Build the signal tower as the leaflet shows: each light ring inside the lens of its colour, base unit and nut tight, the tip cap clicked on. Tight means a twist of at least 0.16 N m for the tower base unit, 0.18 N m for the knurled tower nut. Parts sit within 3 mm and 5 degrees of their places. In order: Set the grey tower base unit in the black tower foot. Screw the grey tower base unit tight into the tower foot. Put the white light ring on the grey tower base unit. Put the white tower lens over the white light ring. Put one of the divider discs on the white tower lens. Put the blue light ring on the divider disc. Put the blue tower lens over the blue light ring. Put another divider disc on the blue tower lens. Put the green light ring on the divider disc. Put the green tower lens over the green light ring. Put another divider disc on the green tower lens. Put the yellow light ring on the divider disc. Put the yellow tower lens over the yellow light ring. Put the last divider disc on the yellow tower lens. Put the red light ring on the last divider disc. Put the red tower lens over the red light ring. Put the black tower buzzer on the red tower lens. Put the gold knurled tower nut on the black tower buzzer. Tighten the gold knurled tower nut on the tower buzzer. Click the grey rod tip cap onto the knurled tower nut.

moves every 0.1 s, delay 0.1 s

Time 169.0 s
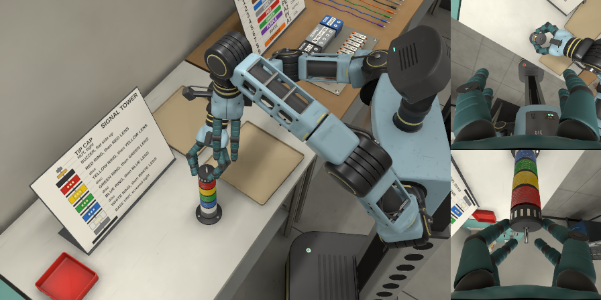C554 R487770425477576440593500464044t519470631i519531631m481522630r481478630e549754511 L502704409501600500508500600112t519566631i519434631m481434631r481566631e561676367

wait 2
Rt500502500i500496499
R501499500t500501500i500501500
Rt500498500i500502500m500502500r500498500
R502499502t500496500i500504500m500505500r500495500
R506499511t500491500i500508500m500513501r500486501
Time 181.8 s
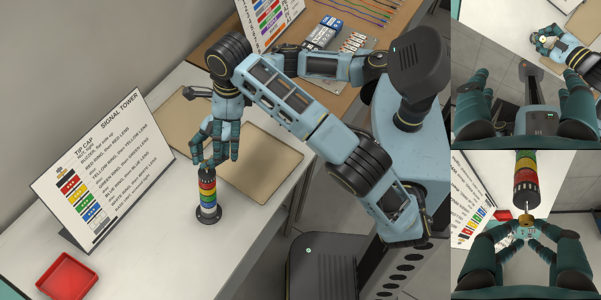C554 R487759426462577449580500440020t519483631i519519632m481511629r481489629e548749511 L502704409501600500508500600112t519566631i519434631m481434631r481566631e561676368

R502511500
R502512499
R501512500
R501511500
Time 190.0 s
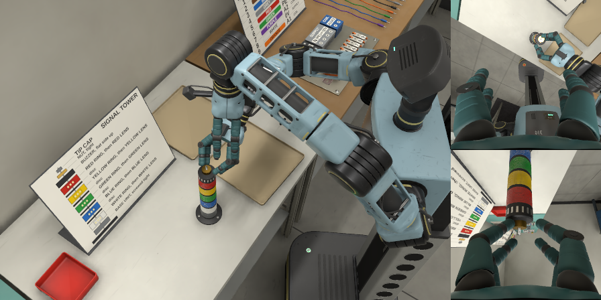C554 R488766431456567441580500440031t518477631i519523631m481523631r481477631e555756520 L503704409500600500508500600112t519566631i519434631m481434631r481566631e561676367

R494499479i500498500
R488499474i500495499
R495499471i500496500
R511500472i500492499
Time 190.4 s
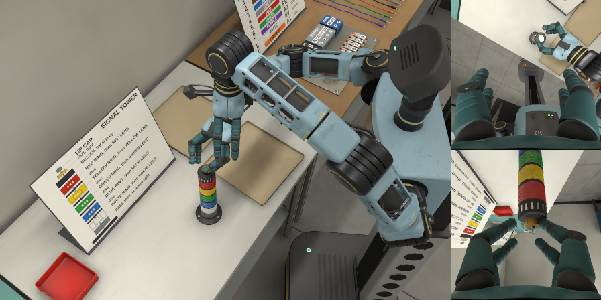C554 R485765427457567440581499441036t518477631i519529632m481523631r481477631e552756515 L503704409500600500508500600112t519566631i519434631m481434631r481566631e561676368

R519500491i500491499
R521499511i500498499
R529498514i500501500
R534499507t500501500
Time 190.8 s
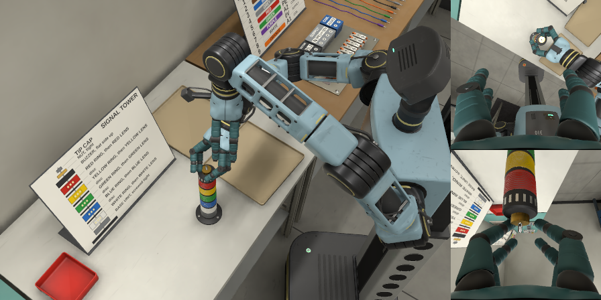C554 R488766424456567440580500440030t518475631i519521631m481523631r481477631e554757517 L502704409501600500508500600112t519566631i519434631m481434631r481566631e561676367

R504500517t500504499
R467500531t500507499
R465500521t500506499
R485500497t500501500
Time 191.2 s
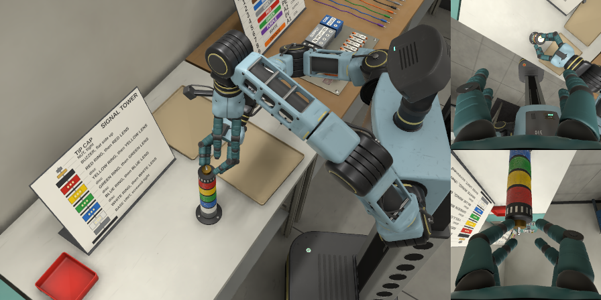C554 R488766431456567440580500440029t518477631i519523631m481523631r481477631e555756520 L503704409500600500508500600112t519566631i519434631m481434631r481566631e561676367

R494499480t500499500
R488499474i500496500
R495499471
R511500472i500492499
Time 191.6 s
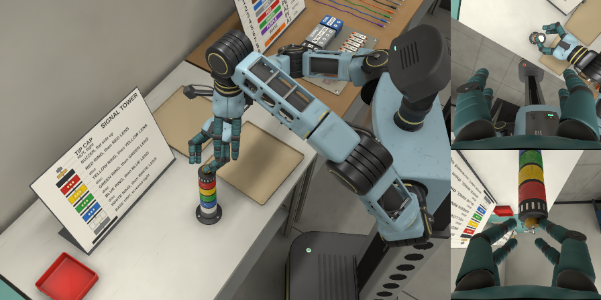C554 R485766427457567440581499441036t518477631i519530632m481523631r481477631e552756515 L503704410500600500508500600112t519566631i519434631m481434631r481566631e561676368

R519500490i500491499
R521499511i500497499
R529498514i500501500e512501521
R534499507
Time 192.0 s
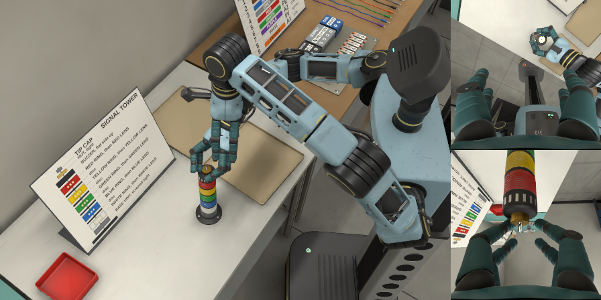C554 R488766424456567440580500440031t518474632i519521631m481523631r481477631e554757517 L502704409501600500508500600112t519566631i519434631m481434631r481566631e561676367

R503500517t500504499
R467500531t500507499
R465500521t500506499
R485499497t500501500
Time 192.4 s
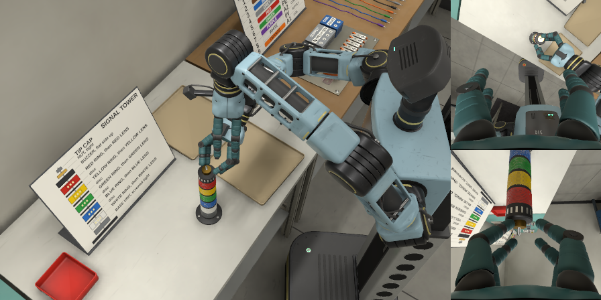C554 R488766431456567440580500440030t518477631i519523631m481523631r481477631e555756521 L503704409500600500508500600112t519566631i519434631m481434631r481566631e561676368

R494499480
R488499474t500499500i500496499
R495499471i500496500
R511500472i500492499
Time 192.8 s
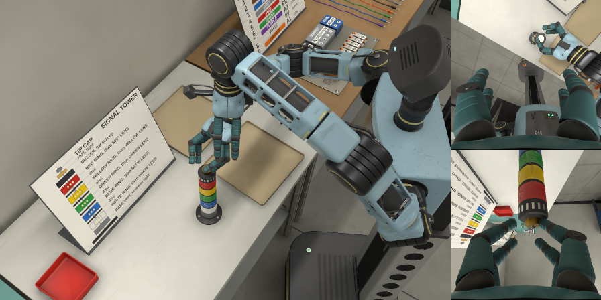C554 R484765427457567440581499441036t518477631i519530632m481523631r481477631e552755515 L503704410500600500508500600112t519566631i519434631m481434631r481566631e561676368

R520501490i500491499
R521499511i500497499
R528498514i500501500
R533499507
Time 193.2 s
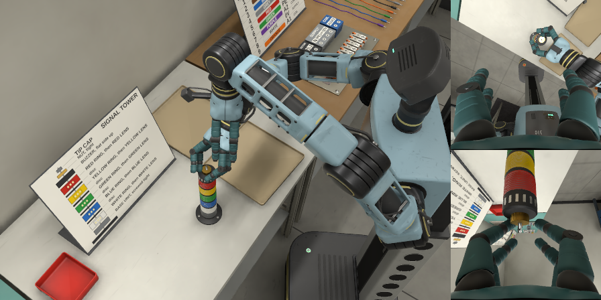C554 R488766424456567440580500440031t518474631i519521631m481523631r481477631e553756518 L502704409501600500508500600112t519566631i519434631m481434631r481566631e561676367

R504499518
R468500532t501507499
R465500521t500506499
R485500496t500501500
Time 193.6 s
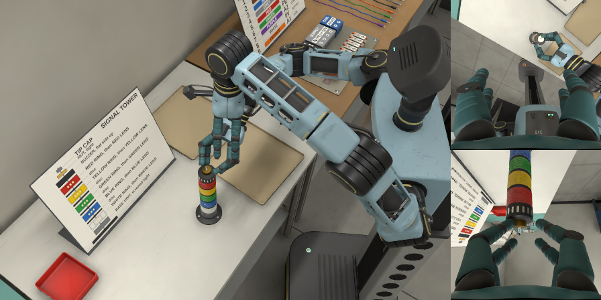C554 R488766431456567440580500440030t519477631i519523631m481523631r481477631e555756521 L503704409500600500508500600112t519566631i519434631m481434631r481566631e561676368

R494499479
R488499473i500496500
R495499470i500497500
R510500471i500493500
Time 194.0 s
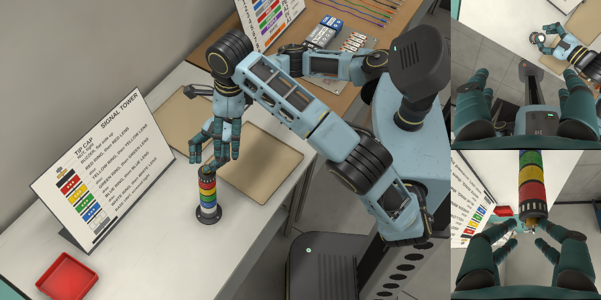C554 R485765428457567440581499441036t519478631i519530632m481523631r481477631e552755515 L503704410500600500508500600112t519566631i519434631m481434631r481566631e561676368

R519501489i500491499e503500505
R521499511i500498500
R529498514
R534499507
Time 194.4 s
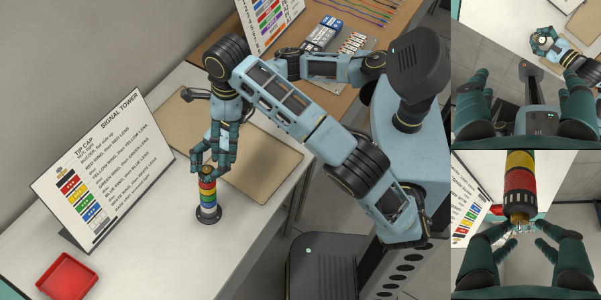C554 R488766424456567440580500440031t518474632i519522631m481523631r481477631e553756518 L502704408501600500508500600112t519566631i519434631m481434631r481566631e561676367

R504499518i500501500
R467500531t500508499
R464499520t500505499
R485500496t500501500
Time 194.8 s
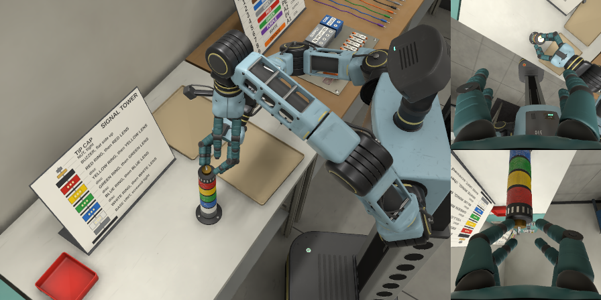C554 R488766431456567440580500440029t519477631i519523631m481523631r481477631e555755521 L503704409500600500508500600112t519566631i519434631m481434631r481566631e561676367

R493500480t500499500
R487500473i500496500
R495500469i500498500
R509500469i500494500
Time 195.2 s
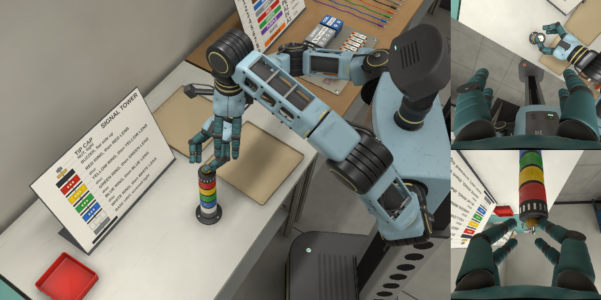C554 R485765428457567440581499441037t519477631i519530632m481523631r481477631e552755515 L503703410500600500508500600112t519566631i519434631m481434631r481566631e561676368

R518501488i500491499
R518499512i500497500
R511498521i500500499
R506499516i500501500
